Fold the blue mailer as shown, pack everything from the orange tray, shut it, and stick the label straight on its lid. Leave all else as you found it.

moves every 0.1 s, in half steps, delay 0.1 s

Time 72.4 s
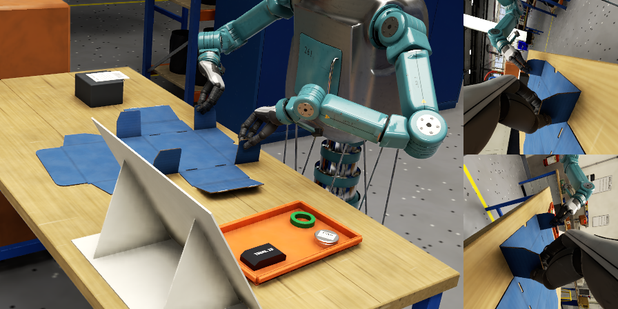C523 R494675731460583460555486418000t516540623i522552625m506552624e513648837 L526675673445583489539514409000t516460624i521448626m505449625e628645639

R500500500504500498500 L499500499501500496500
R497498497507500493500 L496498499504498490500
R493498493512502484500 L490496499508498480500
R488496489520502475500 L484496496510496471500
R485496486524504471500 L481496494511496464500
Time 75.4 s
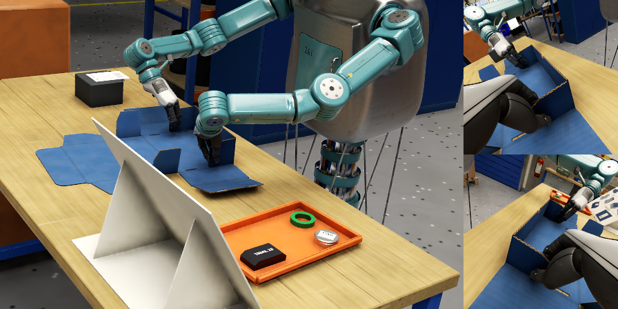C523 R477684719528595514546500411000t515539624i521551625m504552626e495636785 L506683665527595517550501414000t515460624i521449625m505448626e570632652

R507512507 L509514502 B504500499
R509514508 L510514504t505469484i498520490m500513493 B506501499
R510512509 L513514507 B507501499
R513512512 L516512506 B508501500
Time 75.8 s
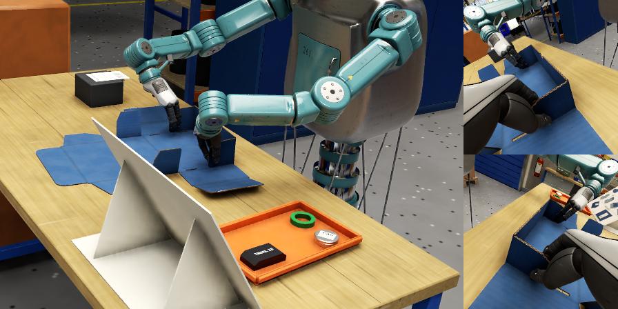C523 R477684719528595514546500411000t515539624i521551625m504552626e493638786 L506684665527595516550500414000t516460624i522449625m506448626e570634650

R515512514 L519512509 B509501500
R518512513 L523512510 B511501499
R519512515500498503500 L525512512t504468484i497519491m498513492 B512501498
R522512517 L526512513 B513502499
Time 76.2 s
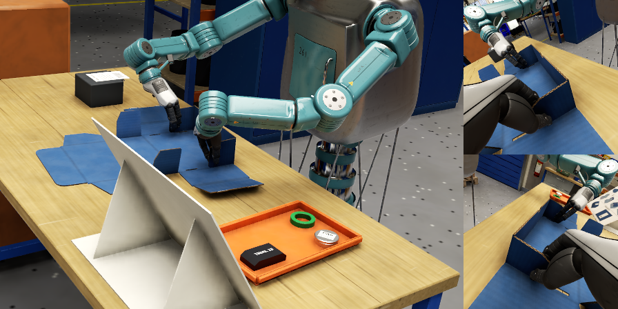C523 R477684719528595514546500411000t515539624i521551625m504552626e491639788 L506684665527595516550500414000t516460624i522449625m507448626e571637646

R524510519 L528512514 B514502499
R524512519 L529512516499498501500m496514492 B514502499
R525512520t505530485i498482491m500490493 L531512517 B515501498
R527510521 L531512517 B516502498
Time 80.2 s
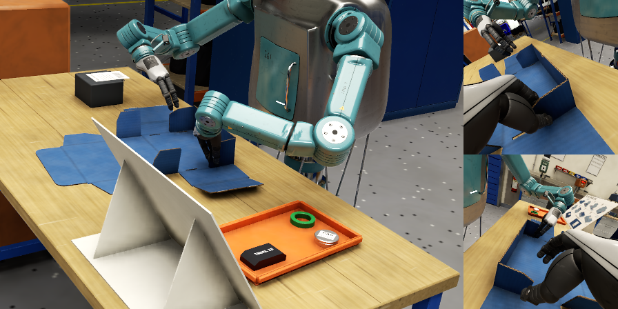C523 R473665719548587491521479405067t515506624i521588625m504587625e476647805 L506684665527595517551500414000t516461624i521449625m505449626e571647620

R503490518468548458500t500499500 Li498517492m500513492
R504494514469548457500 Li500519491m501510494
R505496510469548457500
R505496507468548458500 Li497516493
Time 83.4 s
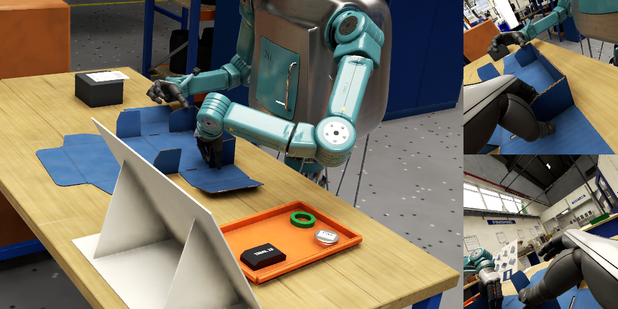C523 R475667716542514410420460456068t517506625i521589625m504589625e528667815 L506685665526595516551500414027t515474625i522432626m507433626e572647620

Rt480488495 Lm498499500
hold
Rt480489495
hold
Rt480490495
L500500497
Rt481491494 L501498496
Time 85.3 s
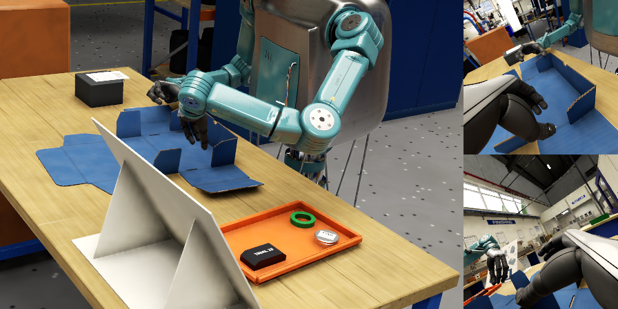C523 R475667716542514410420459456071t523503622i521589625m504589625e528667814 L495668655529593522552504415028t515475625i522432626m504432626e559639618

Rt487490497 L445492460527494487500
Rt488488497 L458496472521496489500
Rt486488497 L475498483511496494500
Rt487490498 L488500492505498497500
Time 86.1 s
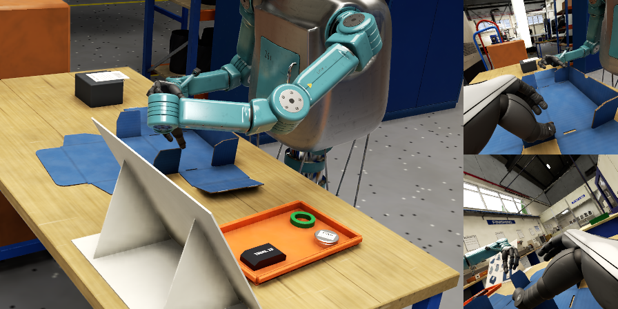C523 R475667716542514410420460456073t526501621i521589625m504589625e528667815 L483665647537582543557517419028t515475625i522432626m504432626e543632625

Rt484492498
L498506499t500498500i499501500m500501500
Rt483490498 L499514502t501490498i499506499m500504499
Rt483491498 L496528505t500497500i500503500m500503500
Rt482490498 L496540507t500493498i500505499m500503499
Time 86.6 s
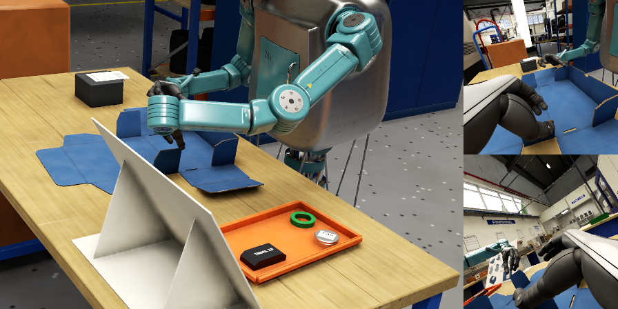C523 R475667716542514410420460456073t526501622i521589625m504589625e528667815 L482668647537582543557517419019t516469624i521436625m504434625e542633626

Rt481492497 L496542507t501484495i500510497m500506498
Rt482491497 L498534506t500498500i500502500m500501500
Rt482492497 L497520503t499507502i500496501
Rt481490497
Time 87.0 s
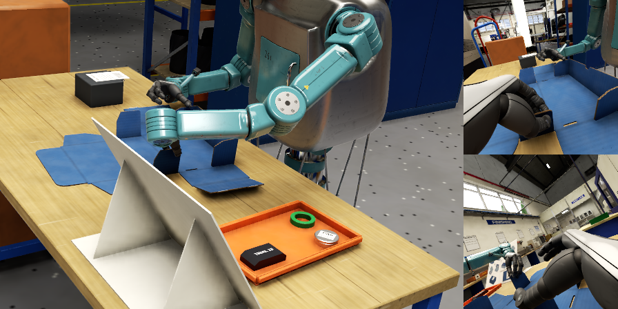C523 R475667716542514410420460456072t525502621i521589625m504589625e528667815 L482674648537582544557517419009t516462622i521440624m504437625e541634628

Rt481491498 Lt500506501
Rt480490497 L498502499
Rt480492497
Rt479491497
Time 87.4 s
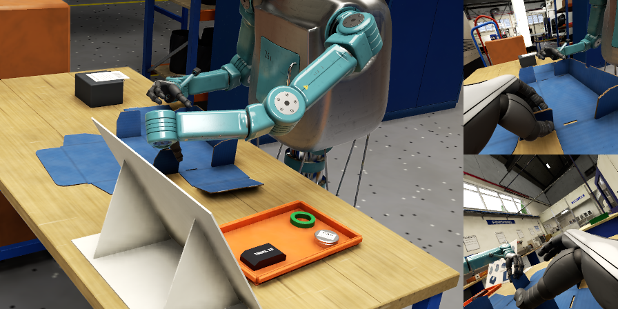C523 R475667716542514410419460456072t523502622i521589625m504589625e528667815 L482675648537582543557517419020t515471624i521436625m504436625e541635628

Rt479491497
Rt479490497
Rt479491496
Rt479490496 L497500500
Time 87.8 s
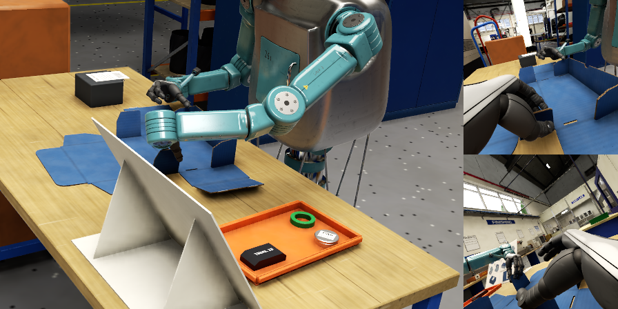C523 R475667716542513410419460456070t521504622i521589625m504589625e528667815 L482675648537582543557517419020t515471624i521436625m504436625e541635628

hold
Rt480490496
Rt480489496
hold
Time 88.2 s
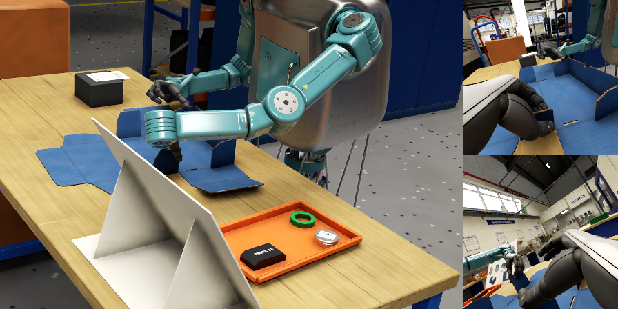C523 R475667716542514410419460456068t519506622i521589625m504589625e528667815 L482675648537582543557517419020t515471624i521436625m504436625e541634628

Lt500498500i500502500m500502500
Lt500496500i500504500m500505500
Rt481489496 Lt500496500
Rt481488496 Lt500496500i500504500m500505500
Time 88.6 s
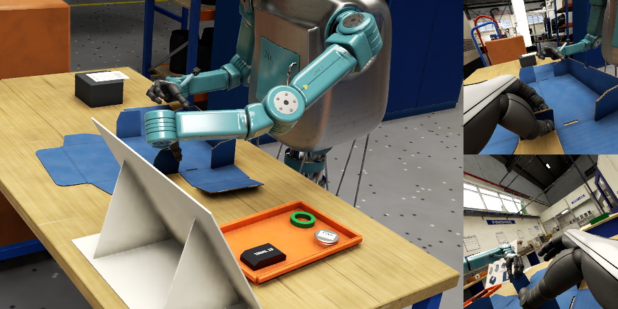C523 R475667716542514410420460456068t519506622i521589625m504589625e528667815 L482675648537582543557517419014t515468624i521438625m504439625e541634628

Lt500497500i500504500m500505500
Lt500497500i500504500m500505500
Lt500496500i500504500m500505500
Li500505500m500505500
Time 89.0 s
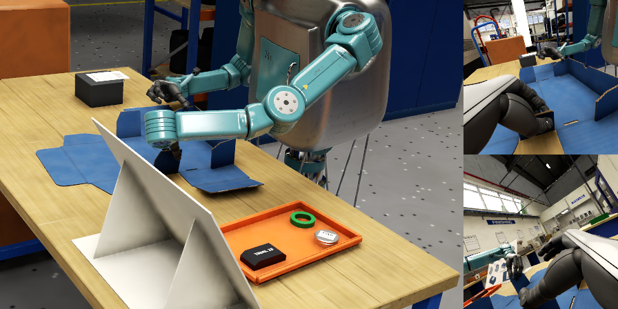C523 R475667716542514410420460456068t518507622i521589625m504589625e528667815 L482675648537582543557517419005t516464624i521443625m504445625e541634628

Lt499500500i500505500m499500500
Lm500501499
Rt481488496 Lt501488496i500506497m500505497
Lt503476491i499512494m501509496
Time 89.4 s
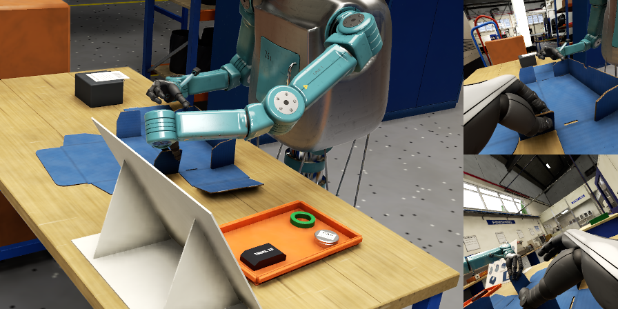C523 R475667716542514410420460456068t518507622i521589625m504589625e528667815 L482675648537582543557517419002t515464624i521448625m504446625e541634628

Lt504469485i498517490m501511494
Lt504471486m501512494
Li498517491
hold
Lm499512494
hold
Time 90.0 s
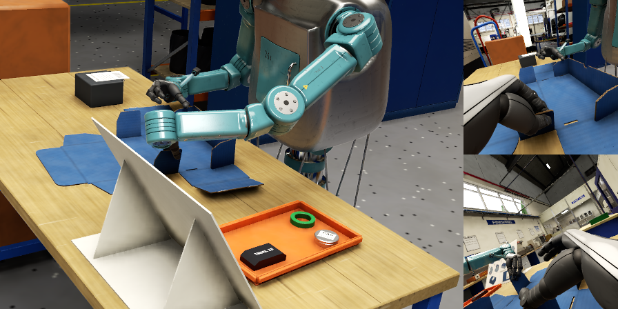C523 R475666716542514410420460456067t518507622i521589625m504589625e528667815 L482675648537582543557517419000t515460624i521449624m506447625e541634628

Rt481489496
Rt481488496
L498500499499500502500
L500500503495500506500
L503498505488500514500
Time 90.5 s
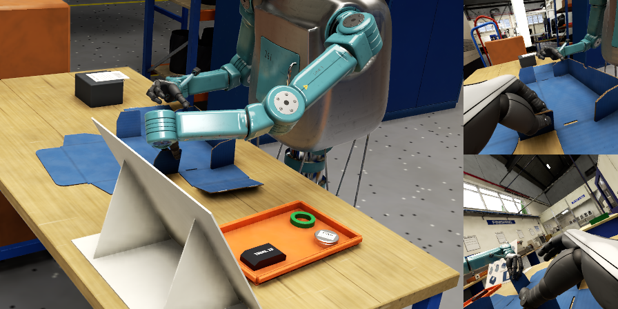C523 R475666716542514410420460456067t518507622i521589625m504589625e528667815 L482675648536583543556517419000t515460623i520449624m503447625e542635628

L508498509482502521500
L512498513476504527500
L514498515472506529500
L515500516472504529500e555512474
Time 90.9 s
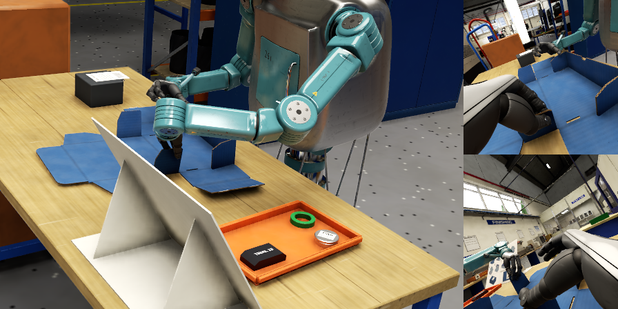C523 R475666716542514410420460456068t518507622i521589625m504589625e528667815 L483675649525591532553515416000t515460623i520449624m503447626e549639624

L517502517474504530500
L520504520474502530500
L521506518474502530500
L524508518475502531500
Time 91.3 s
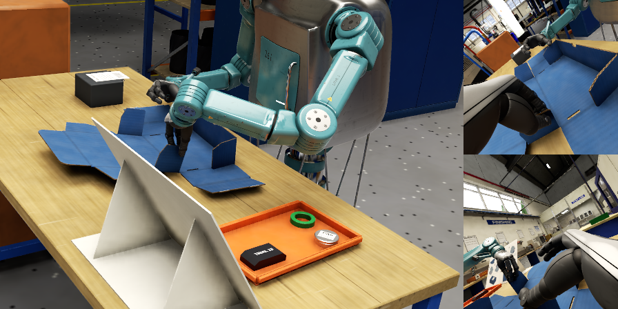C523 R475667716542514410420460456068t518507623i521589625m504589625e528667815 L485674652505599512549508413000t515460623i520449624m503448626e560641619

L525512517477502533500
L525516517479500533500
L527520515483500528500
L528522514487502521500
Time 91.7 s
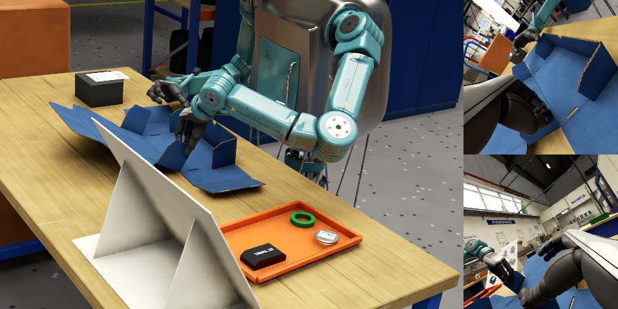C523 R475667716542514410420460456067t518507623i521589625m504589625e528667815 L489675655482598495547504412000t515460623i520449624m503448626e572643617

L528528514489502512500
L525532514493500505500
L522536511496500499500
L519538509498500496500
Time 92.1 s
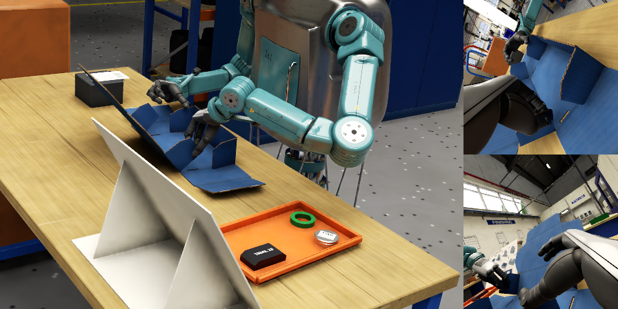C523 R475666716542514410420460456067t518507623i521589625m504589625e528667815 L494677658471595488546503411000t515460624i520449624m503449625e581645616

L514542505502500486500
L509542502507500477500
L504538498510498474500
L503534497510498474500
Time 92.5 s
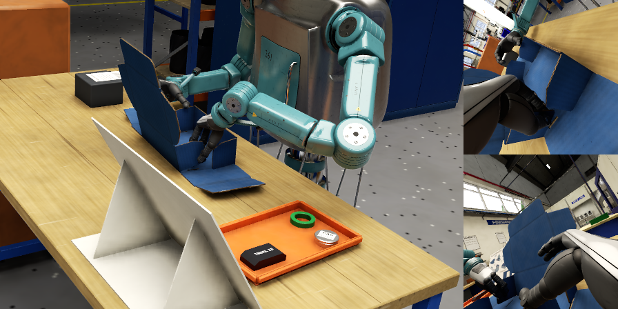C523 R475666716542514410420460456067t518507623i521589625m504589625e528667815 L497682660476596489545501411000t515460624i520449624m503449623e582646617

hold
Lt504471486m501508498
L498518493
hold
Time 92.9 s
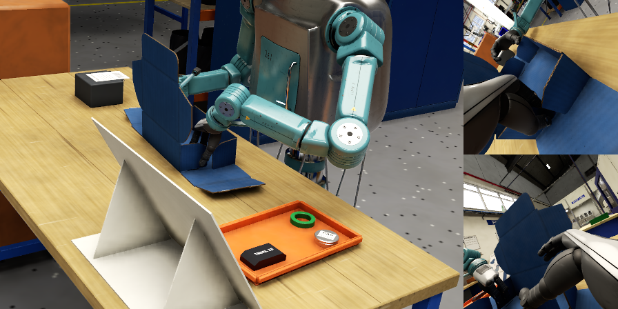C523 R475666716542513410420460456067t518507623i521589625m504589625e528667815 L498684661485599492546500411000t515461624i520449624m504449622e579647618

hold
R500518497501500498500
R498522496505498488500
R498526496508498478500
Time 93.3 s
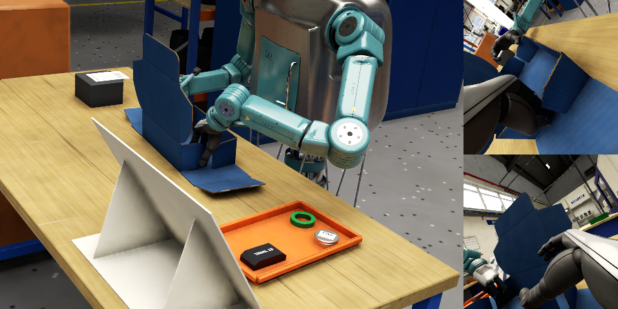C523 R475667716542513410419461456068t518507623i521589625m504589625e528667815 L498684661485599493546500411000t515461624i520449624m504449623e579647618

R495528496511498472500e477488520
R497528495509498471500e473486522
R498528493510498474500e476488516
R501524493507498480500
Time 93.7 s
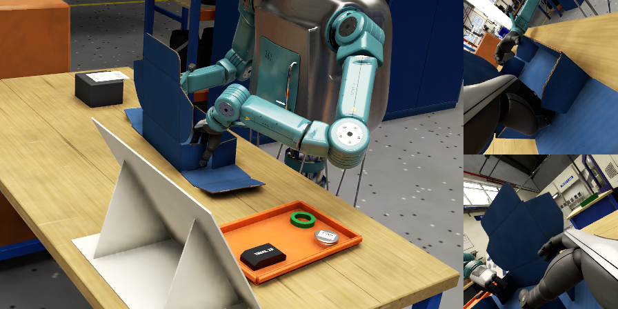C523 R474669716546510412414482453070t517504622i521589625m504589625e522663820 L498684661485599493546500411000t515461624i520449624m504449623e579647618

R502520494505498488500t489494499 Lt504471485m501507498
R503520497t497501502i500498500m498499500
R501520498501500498500t499509502i500494500m497497500
Rt499515502i500491500m497496500
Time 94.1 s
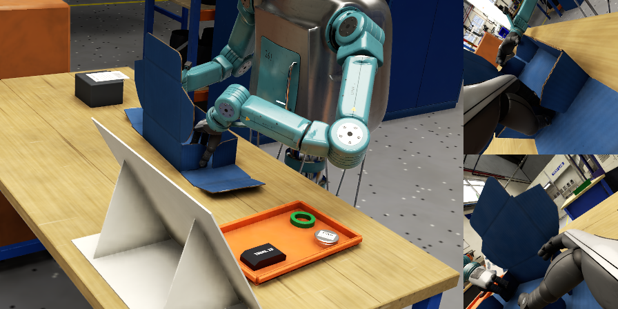C523 R474670715548508412413492452073t516501623i521589625m507589625e518662822 L498685661485599492546500411000t515460623i520448624m504449623e579647618

Ri500494500
Rt498507500i500499500m496499500
Rt498499499i500504500m496501500 Lt502483493i500511495m500504499
Rt497496499i500505500 Lt500498500i500501500m500501500
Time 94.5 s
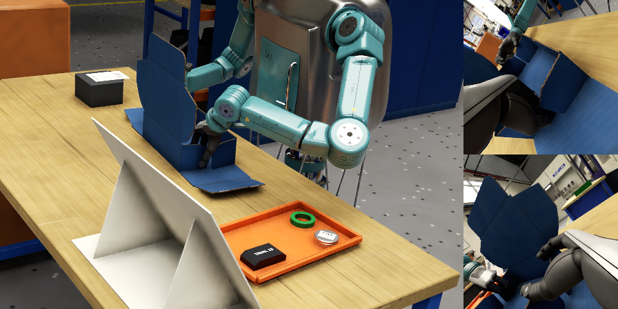C523 R474671715547508412413491452056t518513625i521581625m508587625e520662821 L498685660485599492546500411000t515460623i520448624m504449623e579647618

Rt497495500i500504500 Lt500501500i500499500m500499500
Rt497496500i500503500 Lt500501500i499498500m500499500
Rt496496500m496502500 Lt500501499i499498500m500498500
Rt496497500i500502500m496502501 Lt500502499i500497500m500497500
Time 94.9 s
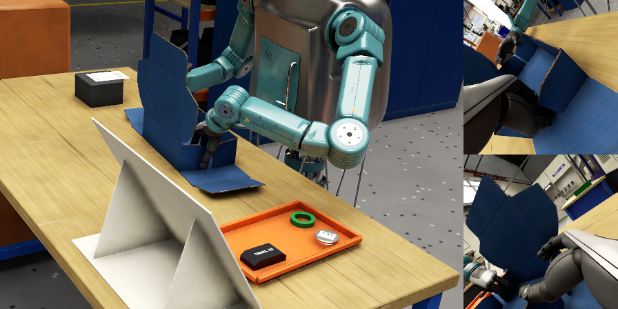C523 R474671715547508412413491452062t519509625i521586625m508586625e520662821 L498686660486599493546500411001t515463624i521447625m504447623e579647618

Rt496497500 Lt500508500i500491500m500490501
L497502500501500498500t500514501i501485501m500484502
R500514500 Lt500517501i500482501m500481502
Rt496498500 L498502499t500517500i500481500m500483501
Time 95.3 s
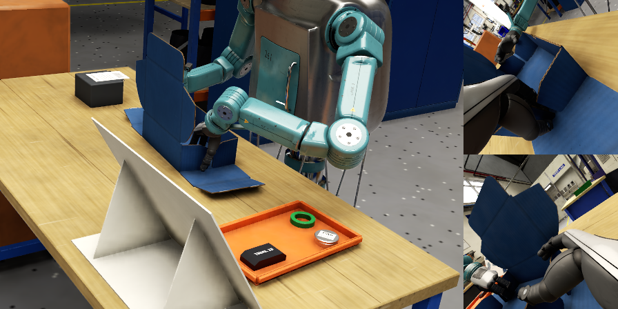C523 R474670714547508412413491452066t519507625i521588625m508588625e520662821 L498686660487599493546500411018t515471624i521438625m504437624e579647618

Lt500517500i500482500m500482500
Lt500518500i500482500m500482500
Ri500501500 Lt501518500i500482500m501482500
Lt501515500i500484500m501483500
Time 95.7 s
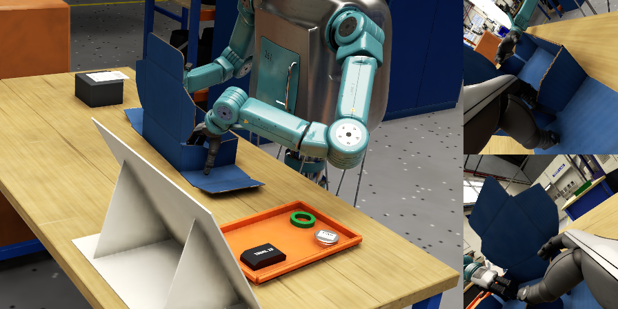C523 R474670714547508412413491452067t519506625i521588625m508589626e520662821 L498686660487599493546500411064t515492624i521414626m504414625e579647618

Lt500514498i500490499m500486500
Rm496500500 Li500493499
Lt500505499
hold
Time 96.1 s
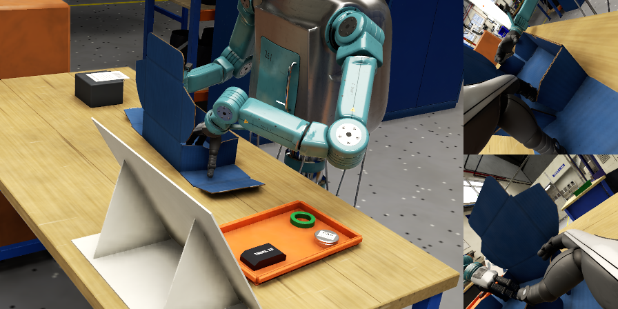C523 R474670714547508412413491452067t519506625i521589625m508589626e520662821 L498686660487599493546500411096t515510623i521397625m504395625e579647618

hold
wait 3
L498500499
L501498496
L501496493
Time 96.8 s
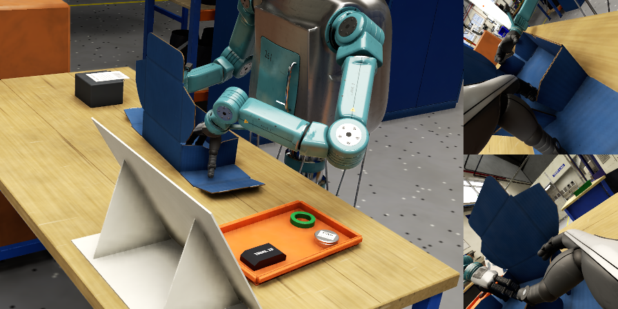C523 R474670714547508412413491452067t520506625i521589625m508589625e520662821 L498686660487599493546500411096t515512623i521395624m504394625e579647618

L502496494
L502490494
L501478496
L500458494
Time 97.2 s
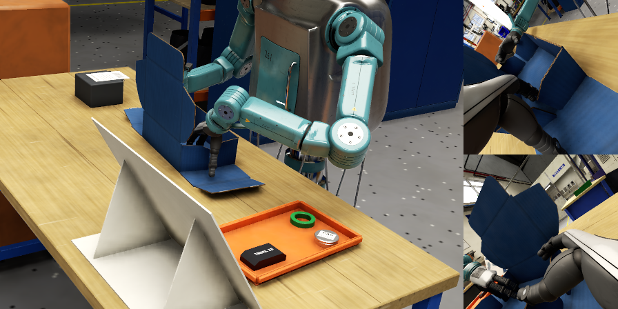C523 R474670714547508412413491452068t520506625i521589625m508589625e520662821 L499685659487599493546500411096t515512623i521395624m504394625e580646617

L501438496
L505428491500496497500
L513436482502486494500
L525452469504474490500
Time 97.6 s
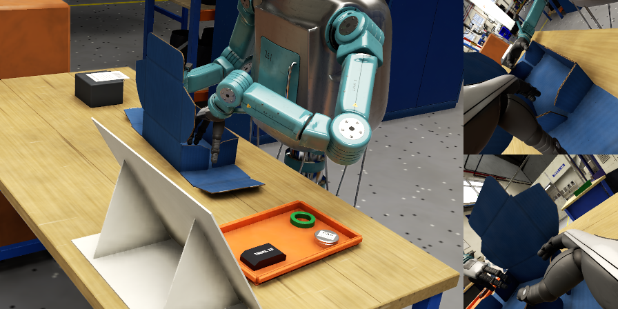C523 R474670714547508412413491452068t520506625i521589625m508589625e520662821 L500673658488599493547500412096t515512623i521395624m504394625e578642614

L540472455506462484500
L544486450506458481500
L534492458505464486500
L521496473504476490500
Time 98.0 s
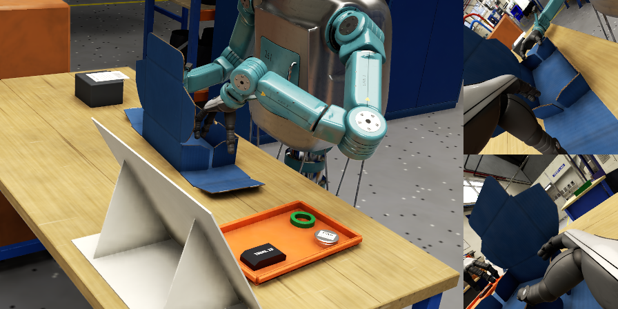C523 R474670714547508412413491452068t520506625i521589625m508589625e520662821 L507666650499600495567497425096t515512623i521395624m504394625e586636610

L509500487
L503502497500496497500
hold
hold
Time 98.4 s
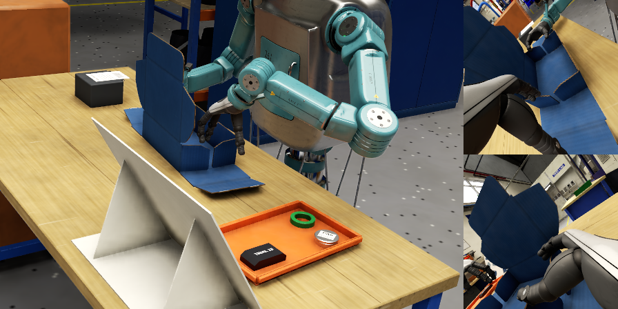C523 R474670714547508412413491452068t520506625i521589625m508589625e520662821 L511665646504600497574495433096t515512623i521395624m504394625e590634609

hold
Lm500505500
Li498500500m500529496
L498500499i496500500m501554476
Li495500500m502551458
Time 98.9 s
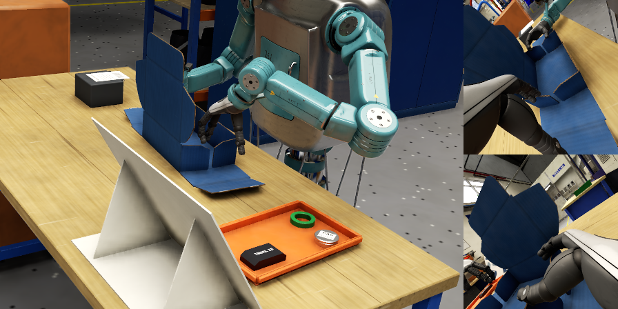C523 R474670714547508412413491452068t520506625i521589625m508589625e520662821 L511665646504600496574494433096t515512623i520394624m504405625e590634609

Lm502529457
Lm501509474
hold
Lm500501496
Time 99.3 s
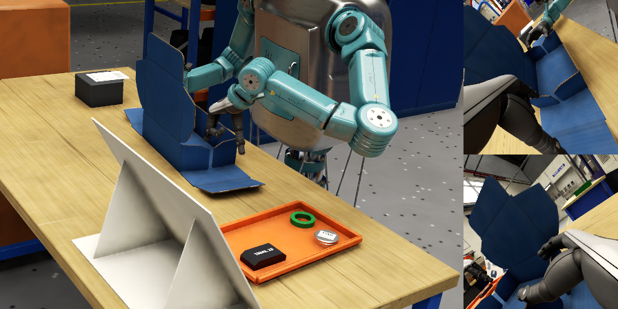C523 R474670714547508412413491452068t520506625i521589625m508589625e520662821 L511665646504600496574494433071t515512623i516396624m506456577e590634609

Lt500498501i500503501
L502502494501496498500t500493501i500509501
L509502487501490496500t500488501i500513500
L521500473502480491500t500487501i500509500
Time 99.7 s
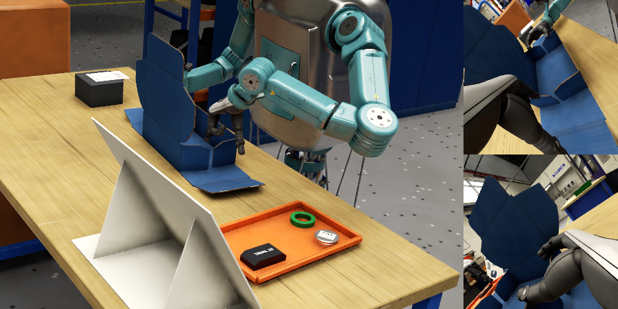C523 R474670714547508412413491452068t520506625i521589625m508589625e520662821 L511665646504600496575494434067t515510623i515401626m506457574e590634609

L530500463502470489500i500505498
L537500455505464486500t500495499i500506499
L539502452505462486500t500496498i500504499
L539502452505462486500t500492499i500505500
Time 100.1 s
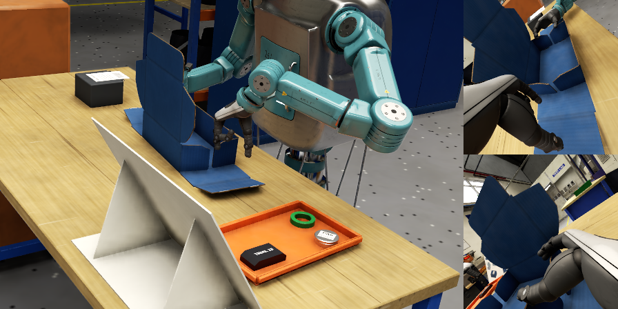C523 R474670714547508412413491452068t520506625i521589625m508589625e520662821 L517665639512599500586489449047t515497625i516413625m506457574e598629607

L541502453505462486500t500495500i500508500
L538510456505464486500t499500500i500502500
L534520458505468486500t500499500i500501500
L529532464503472487500t500487499i500510499m500500498
